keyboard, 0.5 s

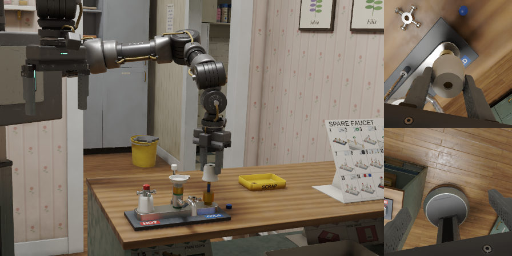R -265 153 970, 0 100 0, -65 0 -76, 110. L 73 401 1437, 1 100 -1, 79 -1 -61, 43. Base. Camera 550, 1 19 98, 100 -4 0

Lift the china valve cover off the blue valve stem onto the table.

L> d65 f33 w8 q8 x8
